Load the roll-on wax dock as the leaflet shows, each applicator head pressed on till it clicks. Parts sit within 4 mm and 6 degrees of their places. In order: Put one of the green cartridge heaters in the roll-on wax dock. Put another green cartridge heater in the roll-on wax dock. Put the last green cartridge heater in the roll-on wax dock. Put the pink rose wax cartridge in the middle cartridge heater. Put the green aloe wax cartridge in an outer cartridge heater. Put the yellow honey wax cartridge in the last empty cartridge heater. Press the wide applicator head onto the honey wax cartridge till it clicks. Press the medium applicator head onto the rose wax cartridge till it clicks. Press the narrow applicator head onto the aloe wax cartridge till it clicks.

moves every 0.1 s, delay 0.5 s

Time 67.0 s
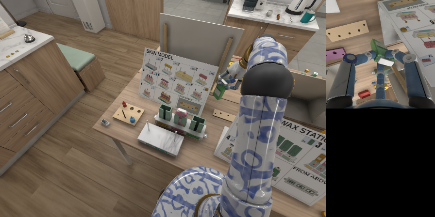C554 R579630386479597514460478589024t500480645i518510645m484509646e555554305

R490459484499496500500e495491491
R484475474500493500500e487481479
R478495465500491500500
R475512459499489500500
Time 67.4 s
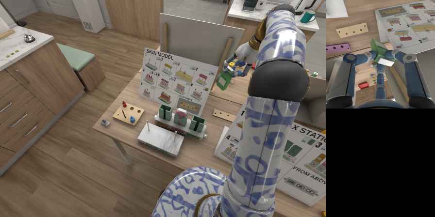C554 R577606383478597514458478588024t500480645i518510645m484509646e556550300

R472521458499487500500
R471524458499486500500
R472523460499485500500
R470523460499483499500
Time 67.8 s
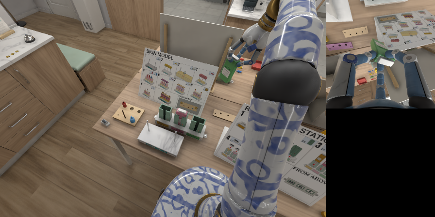C554 R572591374478597512452478585024t500480645i518510645m483509646e552543291

R469522464499479499500i482493491m521491488
R468523468499475499500
R476523479499479499500
R485522488499486500500
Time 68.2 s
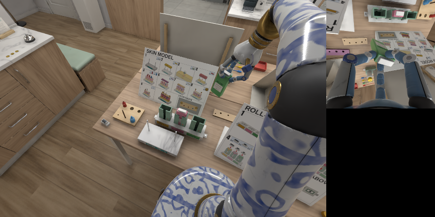C554 R560600356476597508436478574024t500480645i518510645m483509646e547533273

R493517495499493500500
R498512499500497500500
R500506500
R500502500
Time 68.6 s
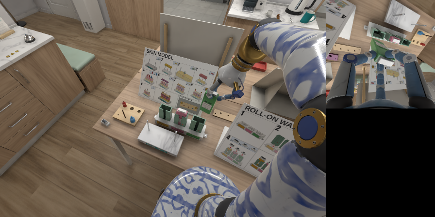C554 R548609343477597502418480553024t500480645i518510645m483509646e547531264

hold
R500500500
hold
hold
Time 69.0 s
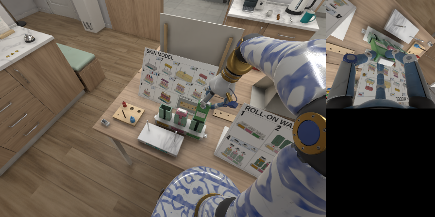C554 R544618339477597498411480542024t500480645i518510645m484509646e546531264

hold
R502502501i482494492
R503504501501500501500
R502505501
R501504500
R500503500
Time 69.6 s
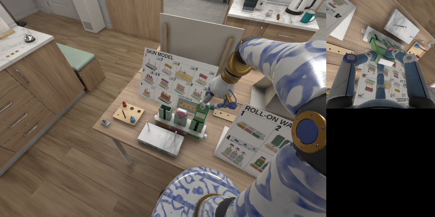C554 R544618339477597498411480542024t500480645i518510645m484509646e546531264

R500502500
R500502499
R500503499m522491488
R500503500
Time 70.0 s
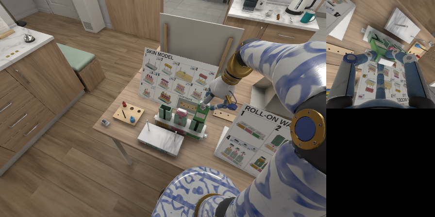C554 R545620340476597499412479542024t500481645i518511646m484509646e546531265

R500503500
R500502500
hold
hold
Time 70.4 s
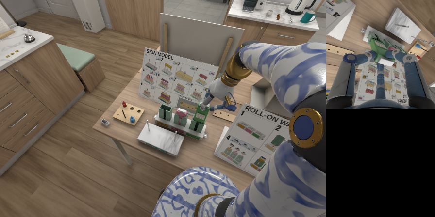C554 R545621340476597499411479542024t500481645i518511646m484509646e546531266

R500503500
R500508500i481494491m522491487
R501516500
R501523499
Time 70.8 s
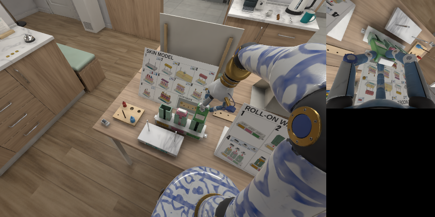C554 R545623340476597499411479542024t500481645i518511646m484510646e546531266

R500530500
R500534500
R500532500e495506517
R501526499
R500517499
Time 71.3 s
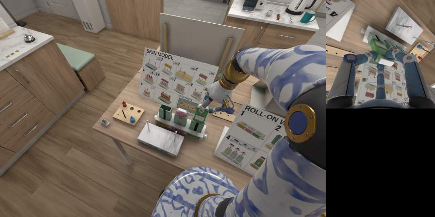C554 R545626340476597499412479542024t500481645i518511646m484510646e546532268

R500509500
R500504500
R500502500
R500501500500499500500
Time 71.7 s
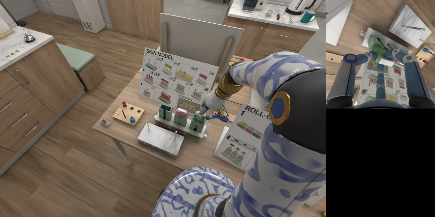C554 R545642340476597498412479542024t500481645i518511646m484510646e544535276

hold
Rt500511495m522492488
hold
Rt500508496i485495493m517494491
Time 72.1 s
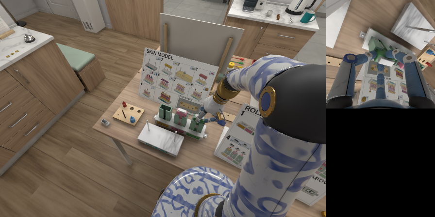C554 R545645340476597499412479542024t500481645i518511646m484510646e544535277

Rt500503499i495498498m506498498
Rt500499500i501500500m499500500
Rt500499500i501501500m499500500
Rt500498500i501501500m499501500
Rt500498500i501501500m499501500
Rt500493500i505503500m494504499
Rt500485501i510506500m487508499
Rt500486501i511506501m487508500
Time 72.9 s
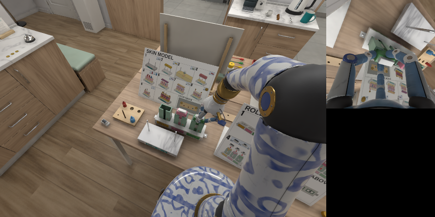C554 R545645340476597499411479541027t500480645i520511646m482510646e544535278

hold
Rm496502501
Ri502501500
R500499500
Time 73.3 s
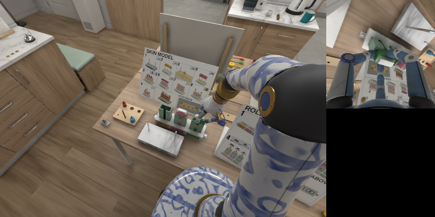C554 R545646340476597499411479541035t500475645i523513646m478512646e544535278

R500495499t500499500
R501488499
R502478500500501500500
R506469500500502500500
R515461498499505499500
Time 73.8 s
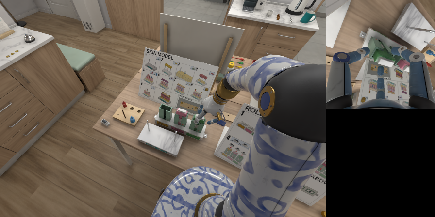C554 R545646340476597499411479541059t500463646i532519647m467519647e544535278

R524457497498509498500
R528455497498511497500
R530454498498511497500
R531455497498510498500
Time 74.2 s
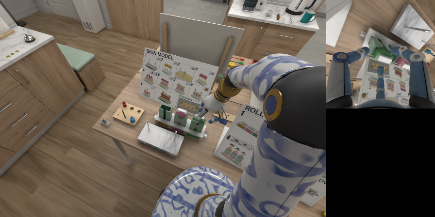C554 R545639340476597499412479542060t500462646i532519647m467519647e545533272

R533458497498511498500
R538470496498514497500
R545483495498516496500
R551493495498518496500
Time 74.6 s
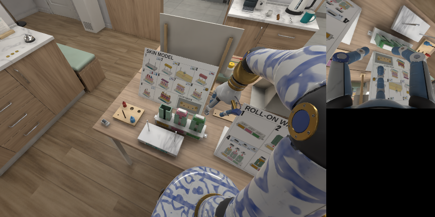C554 R556620339479598500417482553060t500462646i532519647m467519647e548531264

R554499495498519495500
R554501494498519495500
R554501494499520495500
R554501494500520495500e508507520
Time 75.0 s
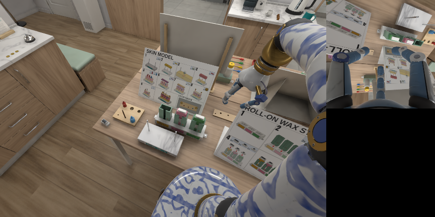C554 R569606337483598501426486566060t500462646i532519647m467519647e549530262

R555500495500520495500e510508522
R554500495500519496500e514509522
R555501494501520496500e517511521
R553506495501519495500
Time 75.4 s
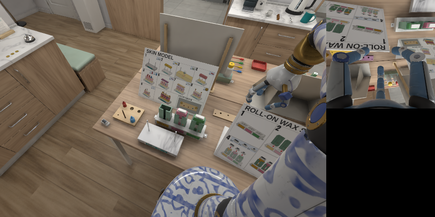C554 R594604335490599502449493586060t500462646i532519647m467519647e554532269

R550512495501518495500
R550518496502518496500
R549522496502518496500
R549524495502518496500
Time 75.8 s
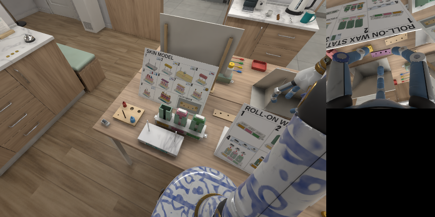C554 R618605333496600504476495597060t500462646i532519647m467519647e560537279

R548524496503517496500
R548524496503517496500
R548525496503517496500
R548525496504517496500
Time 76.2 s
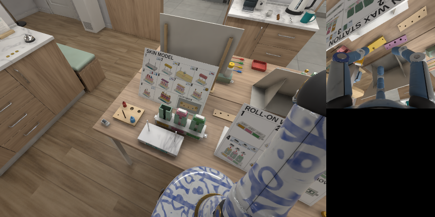C554 R640610331502600506503494600060t500462646i532519647m467519647e570544287

R549525496504517496500
R548524497504517496500e532533506
R545524497504516496500
R536524498504513496500
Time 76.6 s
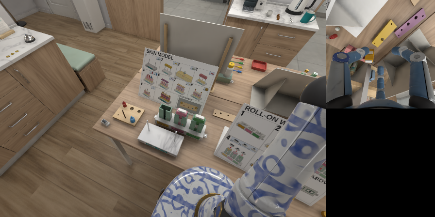C554 R661621329508599507528491595060t500462646i532519647m467519647e583554293

R526522498503510497500
R514516500502505498500
R505511501
R501506501
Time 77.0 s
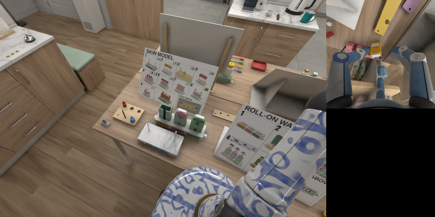C554 R682632327514599508551485585060t500462646i533519647m467519647e598568295

R500503501
R500501500
hold
hold
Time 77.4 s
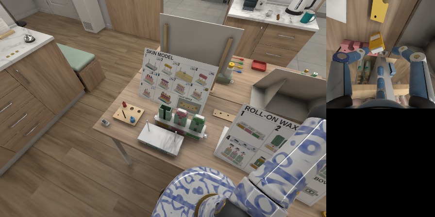C554 R691639326518598509561482577060t500462646i532519647m467519647e603575294

hold
R500501500500501500500t500502500i498499500m503499500
R500502500501502500500t500504500i496497500m505497500
R501505501501504500500
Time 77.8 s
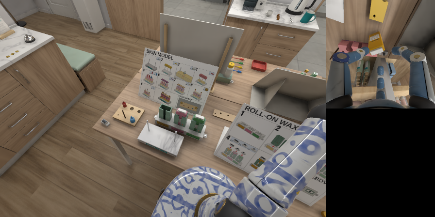C554 R691641326518598510560481577060t500462646i532519647m467519647e603575294

R502506501502506500500t500504501i496498500m505497500
R502507501502507500500t500504501i496498500m505497500
R501508500502508500500t500504500i496498500m505497500
R501510500502507500500t500506500i496498500m505497500
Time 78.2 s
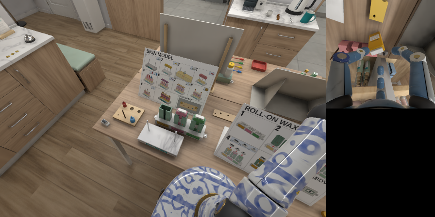C554 R691642326518598510561481576056t500464646i531518647m469518647e603575294

R502512500501506500500t500506500i496498500m505497500
R501514500t500505500i496498500m505497500
R500516501t500506500i496498500m505497500
R500513500t500506500i496497500m505497500
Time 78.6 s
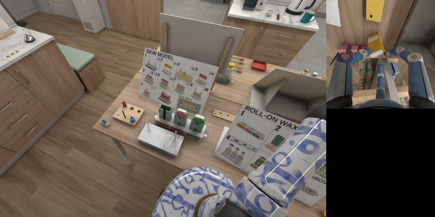C554 R692644327519598511568479570046t500468647i527515647m474515647e603576295

R500508500t500505500i496497500m505497500
R500504500t500501500i496497500m500499500
R500503500501500500500i496498500m500499499
Ri495498500
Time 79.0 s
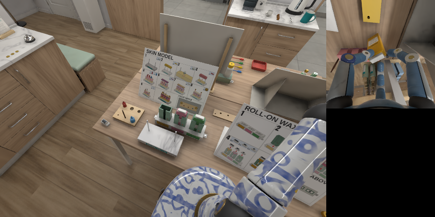C554 R693650327519598510573479565033t500475647i522513647m480511647e603578296

R500500500t500506498i496498498m507495497
Rt500512495i489494494m515490493
Rt500514494i487492492m518489491
Rm516489492
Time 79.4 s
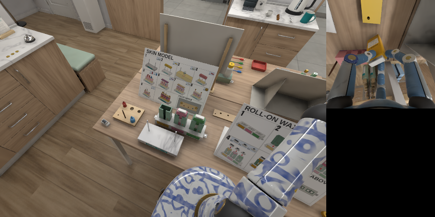C554 R693653327520598510573478565027t500479647i518510647m482512648e604579296

hold
hold
R500494500i488494494
R499486500
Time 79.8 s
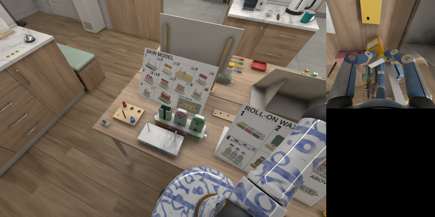C554 R693653327519597511573478565023t500480647i516509646m483511647e603579296

R495476501
R489468502500498500500
R479461503500497500500e479475502
R470457504500496500500t500514494i486493493m516487491
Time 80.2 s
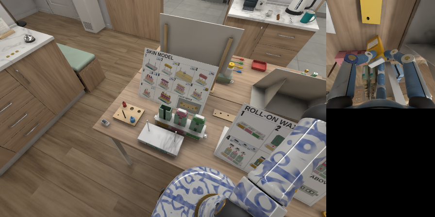C554 R693653327519597511573478565023t500480647i516508646m484511647e603579296

R462459506499495501500t500516493i484492491m518486489
R458464507499494501500t500517492i482491490m520485488
R455466508499494501500
R453467508500494501500
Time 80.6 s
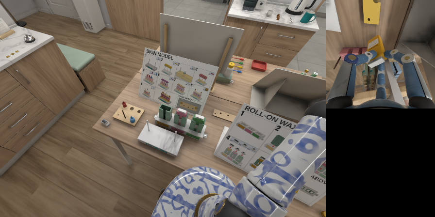C554 R688640328520597512571478567023t500480647i516508646m484511647e598571296

R453468507500493501500
R453468508499493501500
R454468508499494501500
R455468508499494501500e468481485
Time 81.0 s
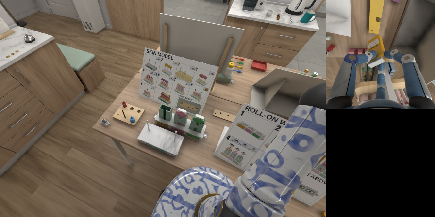C554 R671624331519597513565478573022t500480646i515508646m484511647e583556295

R454467508499493501500
R454468508499493501500
R454468508499493501500
R454468508500494501500
